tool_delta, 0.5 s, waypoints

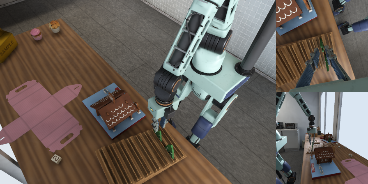R 90 751 419, -1 100 0, 87 1 49, 22. Base. Camera 1690, 0 78 62, 100 0 0

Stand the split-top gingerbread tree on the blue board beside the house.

R498500538499499501500 B500500500
